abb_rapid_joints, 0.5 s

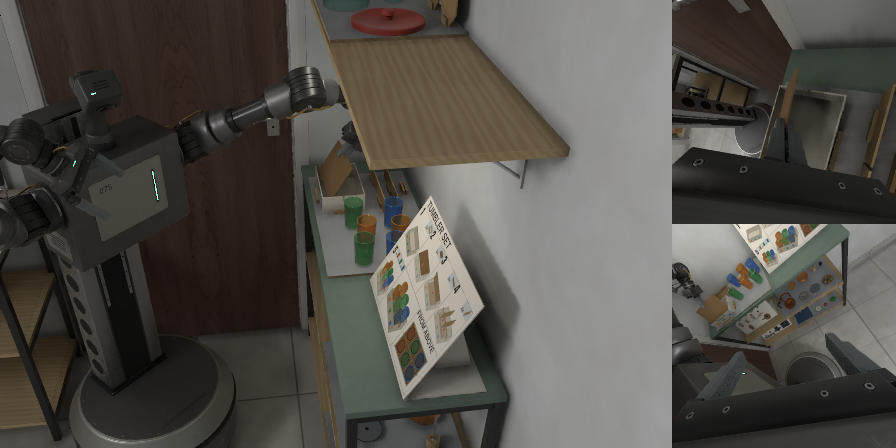R joints 134 46 -49 143 -70 39 13, 289 -134 1203, 36 58 -73, 55 -77 -34, 110. L joints 124 25 116 77 40 78 103, 304 664 970, -63 -14 -76, 52 65 -55, 2. Torso joints 613. Base. Camera 1446 -754 1964, -52 63 -57, 77 64 0
T_ROB_R: MoveAbsJ [133.9,46.3,-48.8,142.9,-70.3,39.0,13.0], vmax, fine, tool0;
T_ROB_R: g_MoveTo 110.0;
T_ROB_L: MoveAbsJ [123.9,25.0,115.7,77.2,39.9,77.9,103.0], vmax, fine, tool0;
T_ROB_L: g_MoveTo 2.2;
Set_torso [613.3];
Set_base [0.0,0.0,0.0];

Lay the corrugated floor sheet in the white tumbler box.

T_ROB_R: MoveAbsJ [133.8,46.3,-48.8,142.8,-70.3,39.0,12.8], vmax, fine, tool0;
T_ROB_L: MoveAbsJ [117.1,22.9,115.0,80.3,43.6,71.0,101.4], vmax, fine, tool0;
T_ROB_L: g_MoveTo 42.2;
Set_base [-0.1,0.0,0.0];
